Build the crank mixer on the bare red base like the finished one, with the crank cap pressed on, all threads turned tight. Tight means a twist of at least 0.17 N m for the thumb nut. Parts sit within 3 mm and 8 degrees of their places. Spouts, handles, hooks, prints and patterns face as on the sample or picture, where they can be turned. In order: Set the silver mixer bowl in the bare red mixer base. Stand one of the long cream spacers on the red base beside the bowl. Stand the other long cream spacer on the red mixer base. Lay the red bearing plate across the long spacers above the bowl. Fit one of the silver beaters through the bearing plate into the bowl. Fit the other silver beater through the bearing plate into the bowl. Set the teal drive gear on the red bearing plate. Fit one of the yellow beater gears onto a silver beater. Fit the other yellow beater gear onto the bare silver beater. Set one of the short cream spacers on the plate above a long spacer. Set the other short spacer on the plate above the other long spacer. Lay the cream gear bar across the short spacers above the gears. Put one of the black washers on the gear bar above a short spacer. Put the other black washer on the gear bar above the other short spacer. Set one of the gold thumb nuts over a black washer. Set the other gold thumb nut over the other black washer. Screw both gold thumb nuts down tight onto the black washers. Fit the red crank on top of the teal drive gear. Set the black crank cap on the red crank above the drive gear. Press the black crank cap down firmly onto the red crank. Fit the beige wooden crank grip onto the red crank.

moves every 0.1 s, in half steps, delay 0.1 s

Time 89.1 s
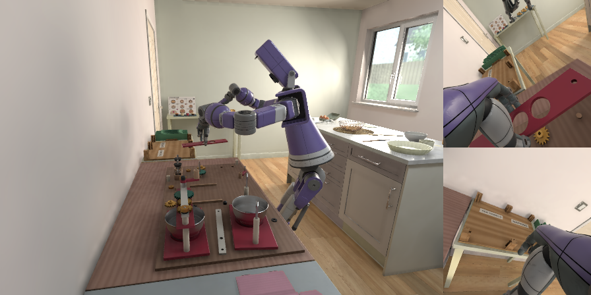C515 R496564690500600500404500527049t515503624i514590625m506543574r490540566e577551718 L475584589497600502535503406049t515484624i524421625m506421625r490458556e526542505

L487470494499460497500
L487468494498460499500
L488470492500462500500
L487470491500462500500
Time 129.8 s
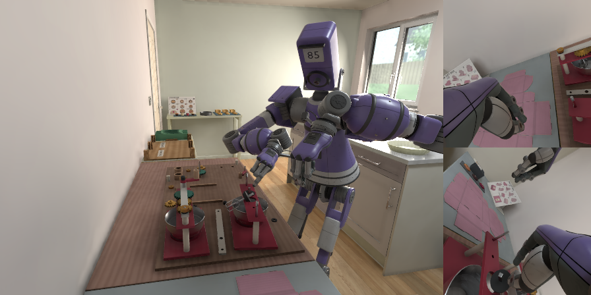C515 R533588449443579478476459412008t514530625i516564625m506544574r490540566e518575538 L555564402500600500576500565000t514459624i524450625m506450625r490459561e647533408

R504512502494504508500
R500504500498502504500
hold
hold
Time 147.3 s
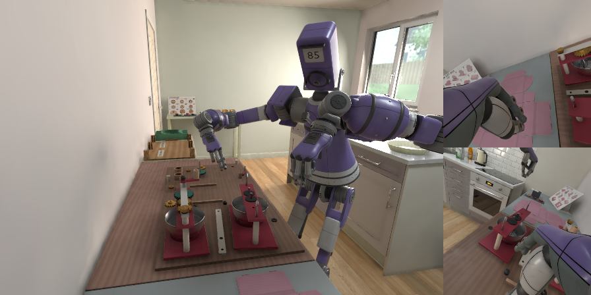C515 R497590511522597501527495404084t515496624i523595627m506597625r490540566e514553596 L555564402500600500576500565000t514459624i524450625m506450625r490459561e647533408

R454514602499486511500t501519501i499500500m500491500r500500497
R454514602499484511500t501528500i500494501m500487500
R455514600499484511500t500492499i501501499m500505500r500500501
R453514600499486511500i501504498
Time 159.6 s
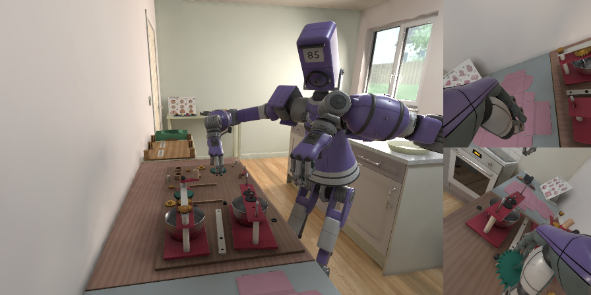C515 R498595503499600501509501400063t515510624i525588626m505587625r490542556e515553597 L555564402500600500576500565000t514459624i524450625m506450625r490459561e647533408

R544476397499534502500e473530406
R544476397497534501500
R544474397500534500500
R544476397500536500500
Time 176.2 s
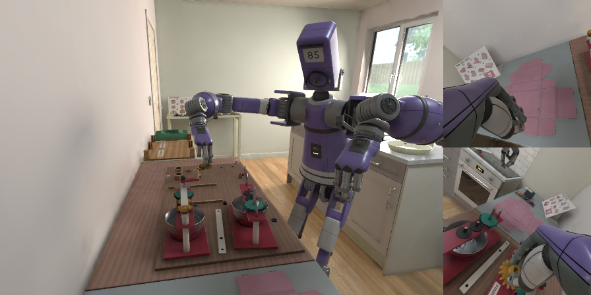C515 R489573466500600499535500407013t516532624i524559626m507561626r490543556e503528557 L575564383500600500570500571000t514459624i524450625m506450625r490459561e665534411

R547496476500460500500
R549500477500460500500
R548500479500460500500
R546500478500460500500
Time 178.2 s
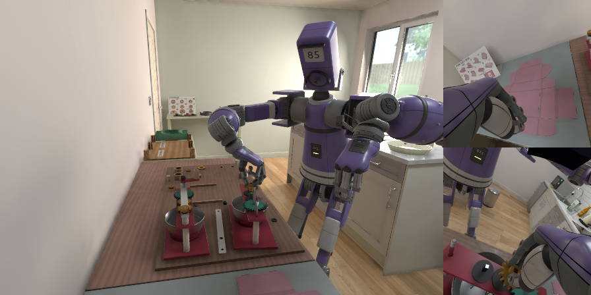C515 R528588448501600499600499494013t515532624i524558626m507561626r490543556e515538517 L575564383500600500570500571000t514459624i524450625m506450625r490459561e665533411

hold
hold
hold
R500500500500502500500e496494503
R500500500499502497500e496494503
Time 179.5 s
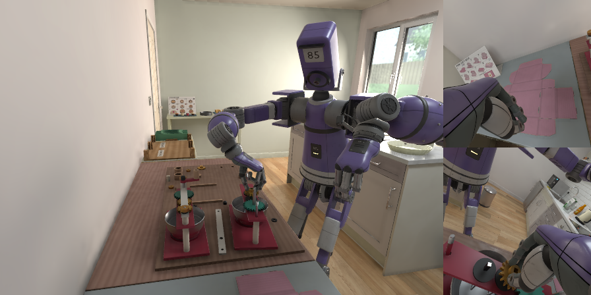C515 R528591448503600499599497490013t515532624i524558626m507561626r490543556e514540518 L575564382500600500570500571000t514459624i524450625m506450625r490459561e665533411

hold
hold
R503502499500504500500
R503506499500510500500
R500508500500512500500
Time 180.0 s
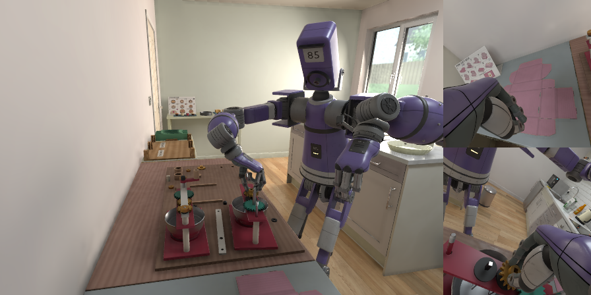C515 R528591448503600499599497489013t515532624i524558626m507561626r490543556e514540519 L575564383500600500570500571000t514459624i524450625m506450625r490459561e665533411

R500510500500510500500
R500510500
R500512500
R500514500
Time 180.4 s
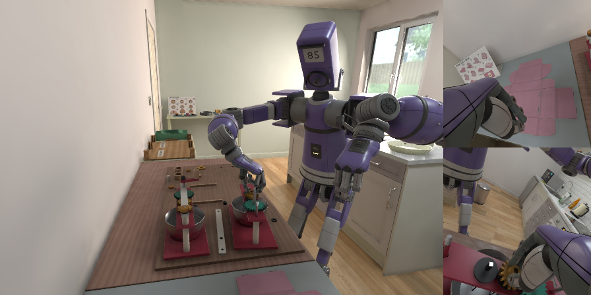C515 R528593448503600498598497483013t515532624i524558626m507561626r490543556e513541520 L575564383500600500570500571000t514459624i524450625m506450625r490459561e665533411

R500514500
R500508500
hold
hold
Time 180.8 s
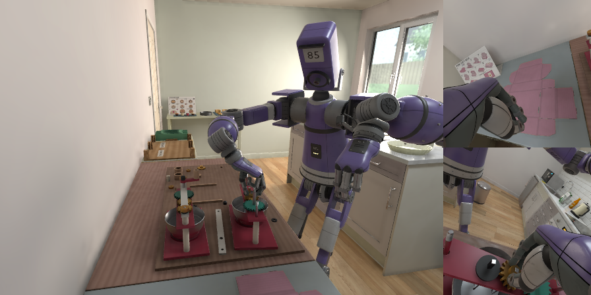C515 R528596448503600498599497483013t515532624i524558626m507561626r490543556e513542520 L575564383500600500570500571000t514459624i524450625m506450625r490459561e665533411

Rt500505499i500499500m500497499
Rt500501500i500500501m500499500
Rt500499500i500501500m500501500
Rt500498500i500501500m500502500
Ri500502499m500502499
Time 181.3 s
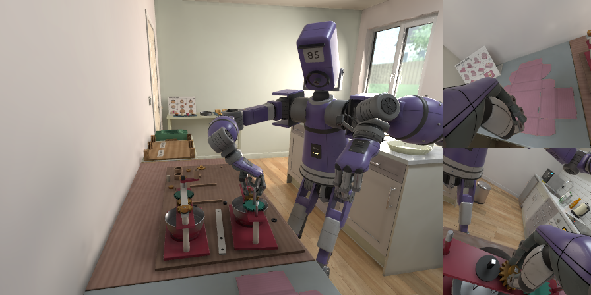C515 R528595448503600498599497483016t515530625i524560626m507563626r490543556e513542520 L575564383500600500570500571000t514459624i524450625m506450625r490459561e665533411

Rt500497500i500503500m500503500
Rt500494500i500508500m500505500r500499504
Rt500494500r500499505
Rt500497500r500499505
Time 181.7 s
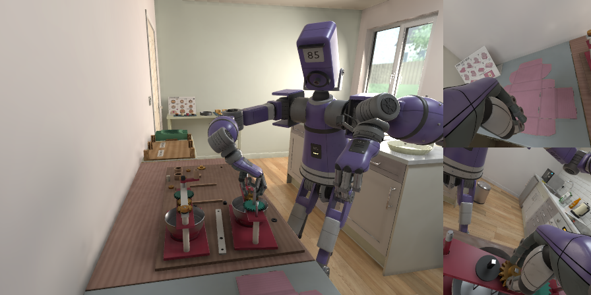C515 R528596448503600498599497483027t515524625i524567626m507568626r490542559e513542520 L575564383500600500570500571000t514459624i524450625m506450625r490459561e665533411

Rt500501500r500499505
Rr500499505
hold
hold
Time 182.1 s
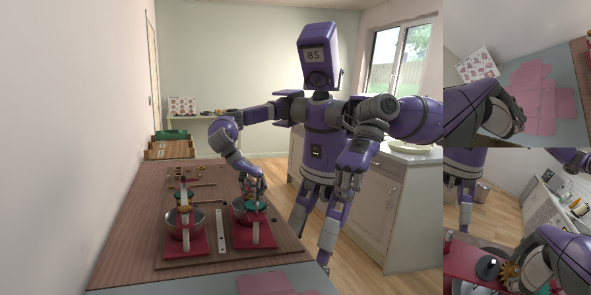C515 R528596448503600498599497483028t515525625i524568626m507568626r490541565e513542520 L575564383500600500570500571000t514459624i524450625m506450625r490459561e665533411

R500476500
R500448500
R498424504e494458504
R497420512500502500500e489456513
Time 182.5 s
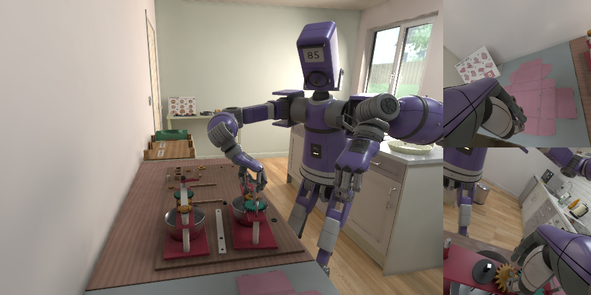C515 R528587448503600498598497483028t515525625i524568626m507568626r490541566e513538521 L575564383500600500570500571000t514459624i524450625m506450625r490459561e665533411

R484438541500510500500e473466551
R472472575503518499500e459486592
R461500597503524499500e457500615
R460514600500526500500e467508622
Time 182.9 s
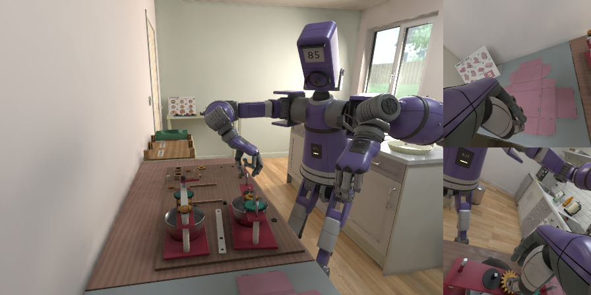C515 R523579461502600499596498472028t515525625i524568626m507568626r490541566e506534537 L575564383500600500570500571000t514459624i524450625m506450625r490459561e665534411

R460522603500526500500e477510624
R460520603501524498500e487508621
R460524605503524499500e496510616
R459520602502524501500e506506614
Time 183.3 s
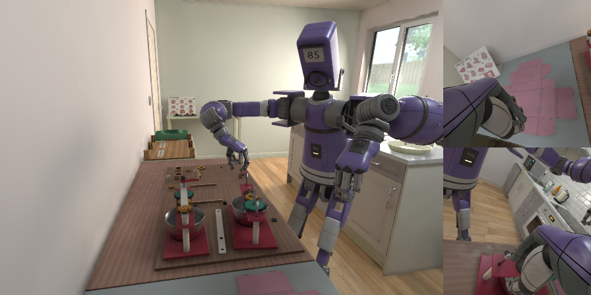C515 R515583482502600498590498456028t515525625i524568626m507568626r490541566e502535562 L575564383500600500570500571000t514459624i524450625m506450625r490459561e665533411

R460522605502526501500e515504614
R460522603501526498500e522504609
R460520605501526498500e529502604
R460522603502524501500
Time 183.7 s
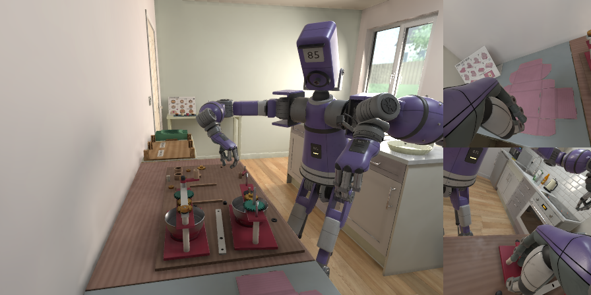C515 R507588503502600498580498440028t515525625i524568626m507568626r490541566e506536585 L575564383500600500570500571000t514459624i524450625m506450625r490459561e665534411

R458520604502524501500
R460522603502524501500
R459520602502526501500
R458520604502526501500
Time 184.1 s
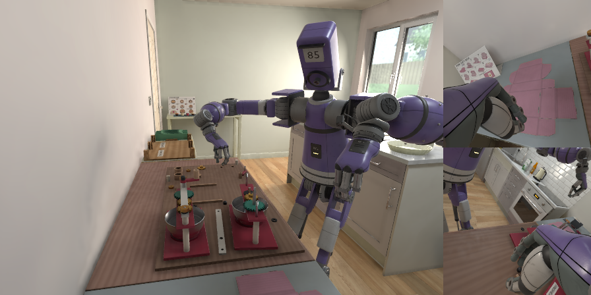C515 R498592524501600499568499427028t515525625i524568626m507568626r490541566e515536603 L575564383500600500570500571000t514459624i524450625m506450625r490459561e665533411

R458522604501526498500
R461522601500524500500
R460520603502524501500
R460520603502524501500
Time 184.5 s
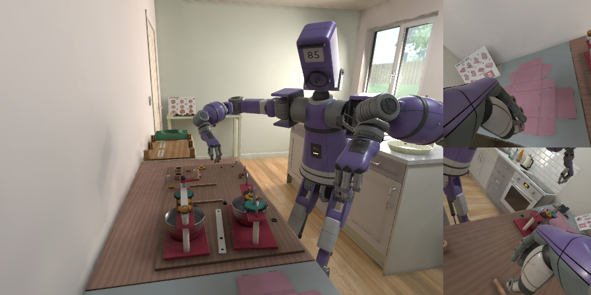C515 R489596546501600499554499416028t515525625i524568626m507568626r490541566e525535614 L575564383500600500570500571000t514459624i524450625m506450625r490459561e665533411

R459520602502524501500
R458522604502526501500
R460522603502526501500
R460522603502526501500e519502516
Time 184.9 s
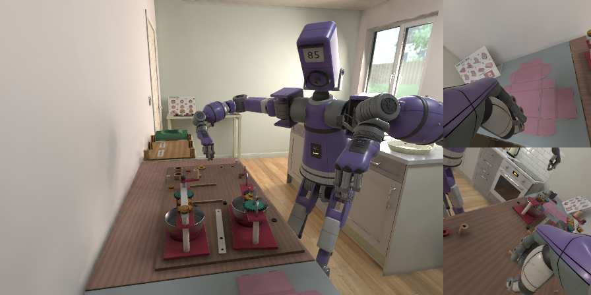C515 R481601567500600499537499407028t515525625i524568626m507568626r490541566e531533620 L575564383500600500570500571000t514459624i524450625m506450625r490459561e665533411

R460520603502524501500e511506510 Le500498500
R460520599502524501500
R460522596502524501500
R468540587503522499500
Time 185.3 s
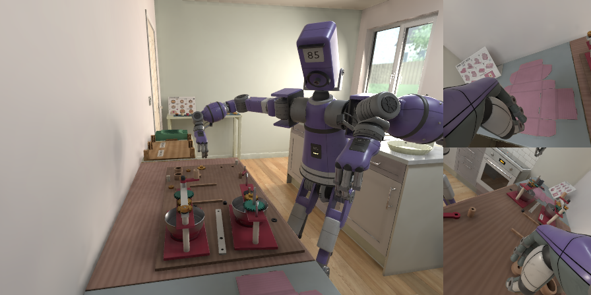C515 R473605588500600500521500402028t515525625i524568626m507568626r490541566e532534621 L575564383500600500570500571000t514459624i524450625m506450625r490459561e665533411

R477540556502514501500
R488542530
R496528507
hold
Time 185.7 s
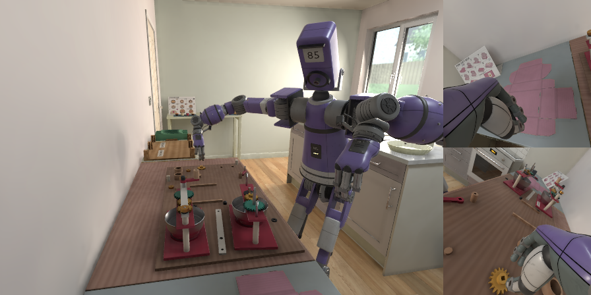C515 R469612595500600500514500401028t515525625i524568626m507568626r490541566e529535618 L575564383500600500570500571000t514459624i524450625m506450625r490459561e665533411

hold
hold
R498520499
R499538497498502499500
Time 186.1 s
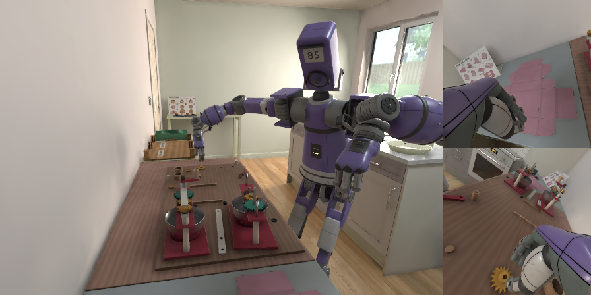C515 R469614596500600501514501401028t515525625i524568626m507568626r490541566e528536618 L575564383500600500570500571000t514459624i524450625m506450625r490459561e665533411

R499544497
R500536500
R500530500
R500526500
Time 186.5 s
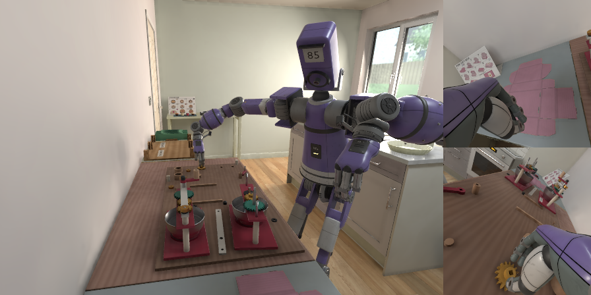C515 R469622595500600500513500401028t515525625i524568626m507568626r490541566e525538614 L575564383500600500570500571000t514459624i524450625m506450625r490459561e665533411

R500516500
hold
hold
Rt500504500i500495500m500496500
Rt500506500i500493500m500494500
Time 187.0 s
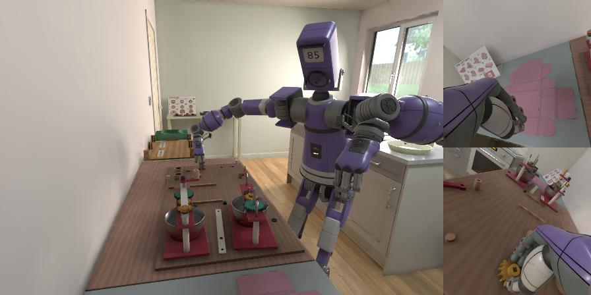C515 R469624595500600500514500401027t515526625i524568626m507568626r490541566e524539614 L575564383500600500570500571000t514459624i524450625m506450625r490459561e665533411

Rt500506500i500493500m500494500
Rt500505500i500493500m500494500
Ri500493499m500494499
Rt500504499i499497499m499498499
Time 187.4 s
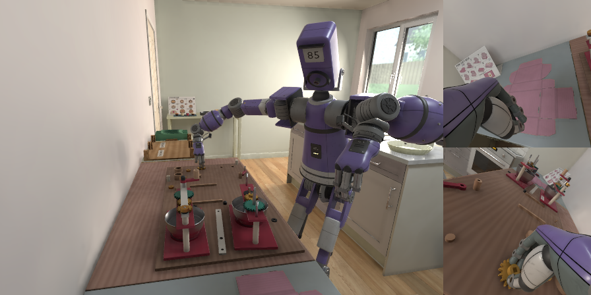C515 R469624595500600500514500401016t515531625i524561626m507562626r490541566e524539614 L575564383500600500570500571000t514459624i524450625m506450625r490459561e665533411

Rt501509497i499497498m499498498r500500499
Rt502513496i498496498m500498498r500500497
Ri499494498m500497499
Rt501510497r500500497
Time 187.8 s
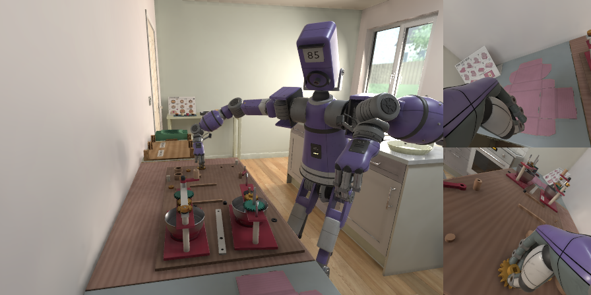C515 R469624595500600500514500401013t515532624i524561626m506561625r490541564e524539614 L575564383500600500570500571000t514459624i524450625m506450625r490459561e665533411

Ri499493498m500496499r500500497
Rt501509498
Rr500500497
R500496500
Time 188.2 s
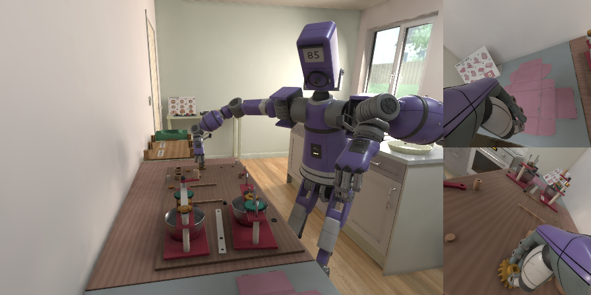C515 R469624595500600500514500401013t515533624i525560626m506560625r490541561e524539614 L575564383500600500570500571000t514459624i524450625m506450625r490459561e665533411

R500476500i498493498r500501497
R503452495499498502500
R512440470499494502500
R525442441500488500500t502510497r500501499
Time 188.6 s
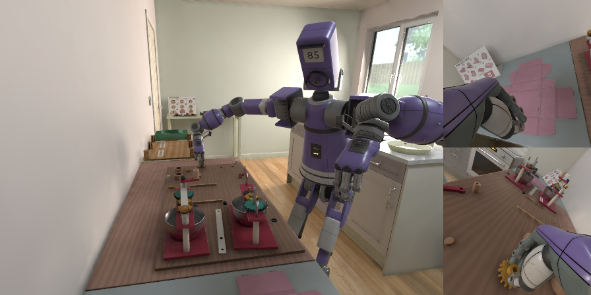C515 R470618594500600500515500401013t515532625i524560626m506560625r490542557e528536617 L575564383500600500570500571000t514459624i524450625m506450625r490459561e665533411

R535452415499482497500
R540462404499480497500
R542468396498478499500
R541470398498480499500
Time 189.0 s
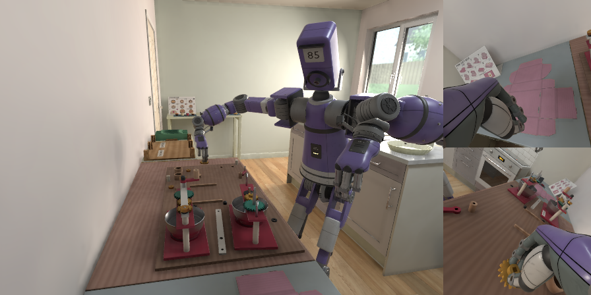C515 R477608577500600500527500404013t515532624i524560626m506560625r490542556e531533620 L575564383500600500570500571000t514459624i524450625m506450625r490459561e665533411

R543468394498480499500
R542468396498478499500
R542468396498478499500
R543468394498478499500
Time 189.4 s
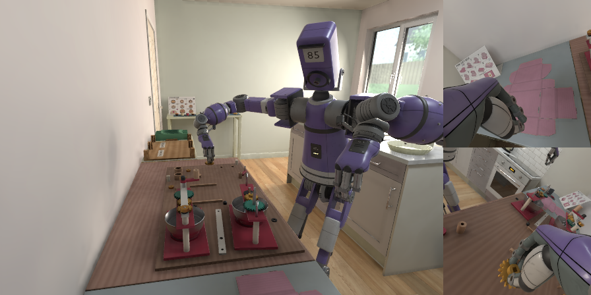C515 R485603559500600499539499408013t515532624i524560626m506560625r490542556e529534619 L575564383500600500570500571000t514459624i524450625m506450625r490459561e665533411

R543470399498480499500
R543470399499480497500
R543468394499478497500e455508451
R543468394500478500500e451502440
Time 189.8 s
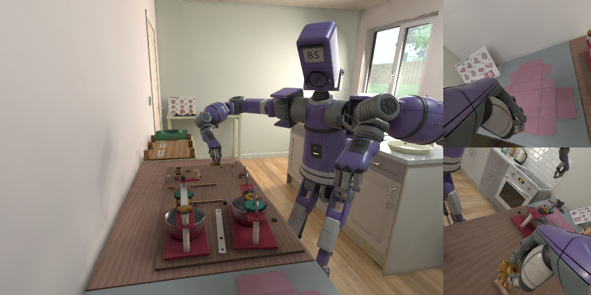C515 R495596535501600499554499416013t515532624i524560626m506560625r490542556e520536609 L575564383500600500570500571000t514459624i524450625m506450625r490459561e665533411

R542468396500480500500e453498437
R543470399498480499500e456500431
R545468395498478499500e455500420
R541468398498478499500e457496414
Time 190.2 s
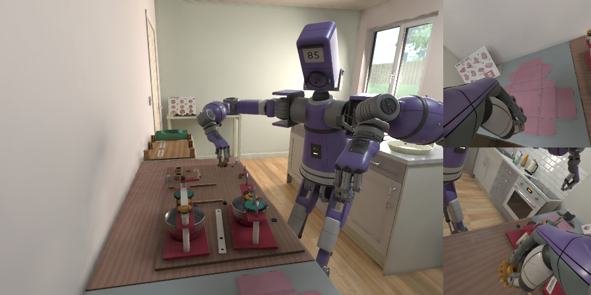C515 R504589513502600499566498425013t515532624i524560626m506560625r490542556e511536595 L575564383500600500570500571000t514459624i524450625m506450625r490459561e665533411

R542470396498480499500e460496405
R542468396498480499500e466494401
R543466399498480499500e474490398
R543470399498478499500e480490390
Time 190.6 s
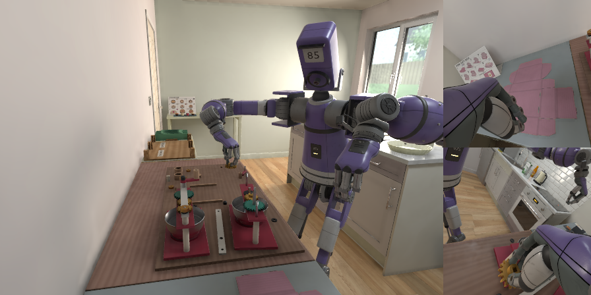C515 R513582492502600499577498436013t515532624i524560626m506560625r490542556e504534574 L575564383500600500570500571000t514459624i524450625m506450625r490459561e665533411

R542468396498480499500e489488387
R543472394500478500500e497490380
R543486399500478500500e505494382
R539504408498478499500e513502393
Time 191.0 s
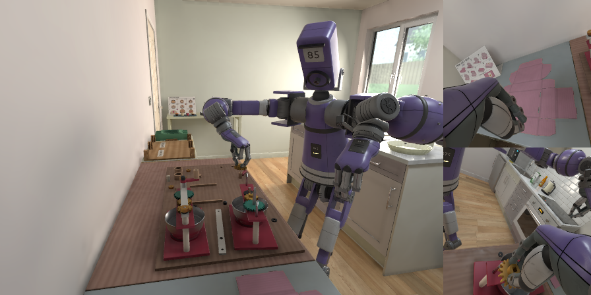C515 R521577473503600500585497447013t515532624i524560626m506560625r490542556e502532556 L575564383500600500570500571000t514459624i524450625m506450625r490459561e665533411

R527528435497486501500
R517550461
R505560485
R500554496
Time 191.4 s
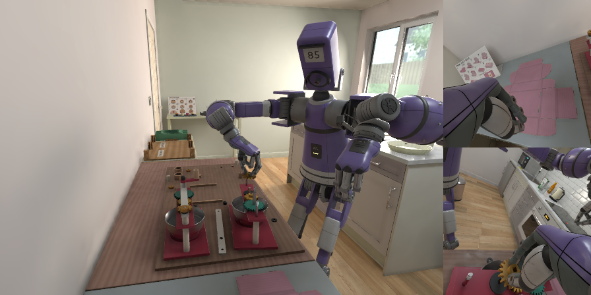C515 R527583459503600500590497456013t515532624i524560626m506560625r490542556e505537539 L575564382500600500570500571000t514459624i524450625m506450625r490459561e665533411

R500534500t500510497m500498499r500501499
hold
hold
hold
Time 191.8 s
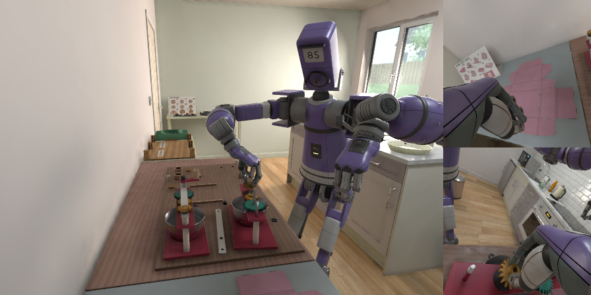C515 R527589458503600499590497456013t514532624i524560626m506561625r490543556e505539539 L575564383500600500570500571000t514459624i524450625m506450625r490459561e665533411

R497500501501498498500
Rt503509498m500496499
R500502500503498499500
R501504498503498499500
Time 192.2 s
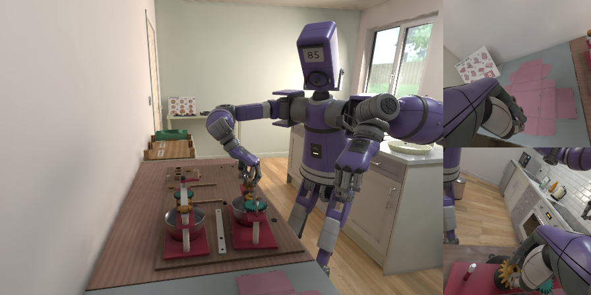C515 R527589458503600500590497457013t514532624i524560626m506561626r490543556e505539539 L575564383500600500570500571000t514459624i524450625m506450625r490459561e665533411

R501508498
R500510500501500498500
R499508502
hold
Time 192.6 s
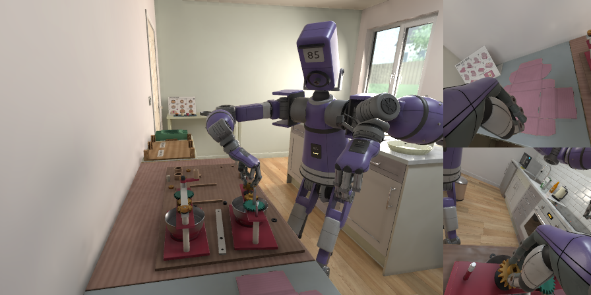C515 R527591458504600501590496457013t515532625i524560626m506560626r490543556e506540538 L575564383500600500570500571000t514459624i524450625m506450625r490459561e665533411

hold
hold
R501504498499494502500
R501510498499490502500
R501514498500490500500
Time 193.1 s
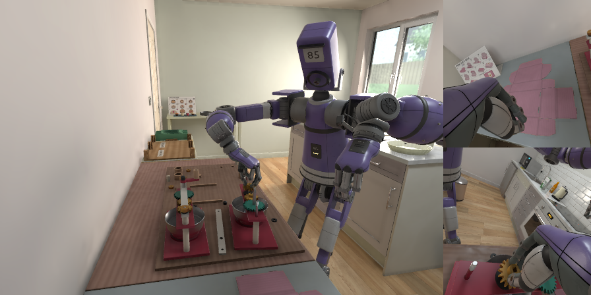C515 R527592458504600501591497460013t515532625i524560626m506560626r490543556e506541537 L575564383500600500570500571000t514459624i524450625m506450625r490459561e665533411

R500514500
R500514500
R500514500
R500510500
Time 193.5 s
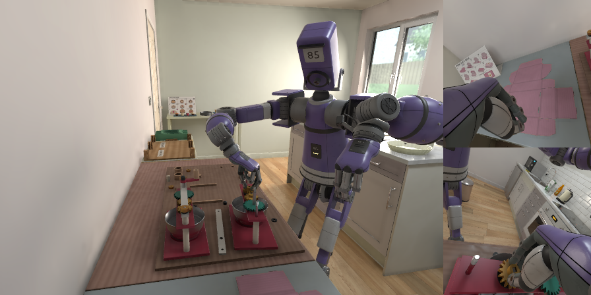C515 R527595458504600501593497463013t515532625i524560626m506560626r490543556e506542536 L575564383500600500570500571000t514459624i524450625m506450625r490459561e665533411

hold
hold
hold
Rt501505499i499496499m500499499
Rt500501500i500499500m500499500
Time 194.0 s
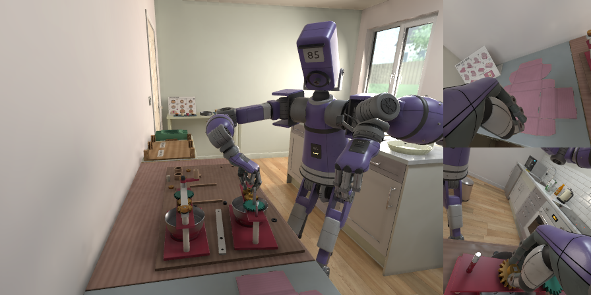C515 R527595458504600501593497463013t515532625i524560626m506560626r490543556e507543536 L575564383500600500570500571000t514459624i524450625m506450625r490459561e665533411

Rt500499500i500501500m500501500
Rt500499500i500502500m500502500
Rt500498500i500502500m500503500
Rt500497500i500503500m500503500
